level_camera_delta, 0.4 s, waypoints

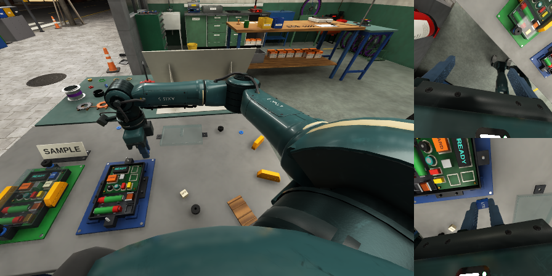R -208 396 345, 1 100 0, -21 0 98, 23. L -568 240 -16, 0 100 0, 80 0 60, 110. Base. Head -37 44. Camera 478, 0 69 72, 100 0 0

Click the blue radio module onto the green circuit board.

R455517467500511500477 L500500500
